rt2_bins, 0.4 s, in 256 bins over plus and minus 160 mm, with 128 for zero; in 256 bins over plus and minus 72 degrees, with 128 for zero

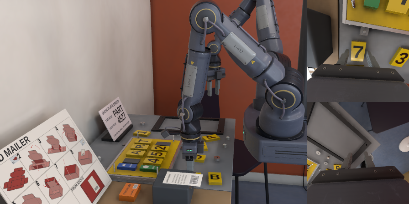R 321 -359 957, 0 0 -100, -71 -70 0, 37. L 356 226 826, 0 0 -100, 7 -100 0, 54. Base. Camera 202 1341 1413, 23 -93 -28, -97 -23 -4

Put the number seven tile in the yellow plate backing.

0 128 128 128 128 128 128 169 128 128 121 127 128 128 223 128 128 128
